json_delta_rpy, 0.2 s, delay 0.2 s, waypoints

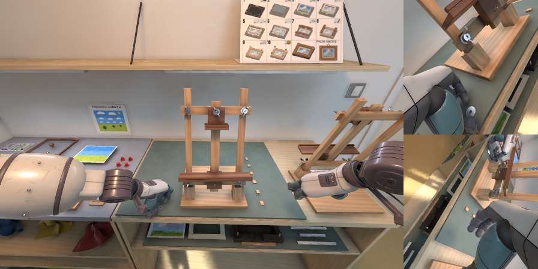R 586 -383 1002, 45 -43 -78, 33 89 -31, 78, tips 21 9 153, 34 107 155, 9 107 154. L 637 169 858, 0 0 -100, -86 52 0, 16, tips 24 -33 134, 25 -84 135, 9 -54 93. Base. Head 0 30. Camera 216 0 1444, 87 0 -50, 0 -100 0

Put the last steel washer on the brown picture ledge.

{"right": {"position": {"x": 0.1, "y": -0.8, "z": 0.9}, "thumb": {"thumb_x": 0.0, "thumb_y": 0.1, "thumb_z": 0.0}, "index": {"index_x": 0.0, "index_y": 0.2, "index_z": 0.0}, "middle": {"middle_x": -0.1, "middle_y": 0.4, "middle_z": 0.0}}, "left": {"position": {"x": -2.0, "y": 0.0, "z": -2.0}, "rotation": {"roll": -0.3, "pitch": 0.1, "yaw": 0.4}, "grip": 0.08, "thumb": {"thumb_x": 0.1, "thumb_y": -3.7, "thumb_z": -0.5}, "index": {"index_x": 0.9, "index_y": 6.6, "index_z": 0.5}, "middle": {"middle_x": 0.3, "middle_y": 0.0, "middle_z": 0.2}}, "base": {"forward": 0.4, "left": 0.1, "turn_left": 0.0}}
